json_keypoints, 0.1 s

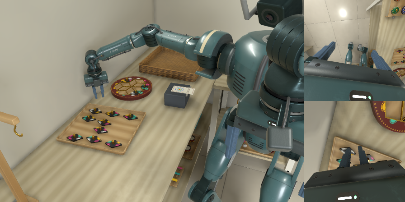R 246 -727 78, 0 0 -100, -86 51 0, 24. L 516 152 426, 0 0 -100, 0 -100 0, 110. Base. Camera 832 207 749, -60 -57 -56, -67 74 -4
{"right": {"points": [246.1, -726.9, 198.0, 264.3, -737.8, 77.9, 226.8, -715.6, 78.1]}, "left": {"points": [515.8, 152.1, 545.9, 516.0, 87.2, 425.8, 515.9, 217.2, 425.9]}, "base": [0.0, 0.0, 0.000]}

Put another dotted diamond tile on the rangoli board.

{"right": {"points": [301.9, -709.7, 196.0, 320.1, -720.4, 75.9, 282.6, -698.2, 76.2]}, "left": {"points": [515.7, 152.1, 546.0, 515.9, 87.1, 426.0, 515.8, 217.1, 426.0]}, "base": [0.1, -0.1, 0.000]}
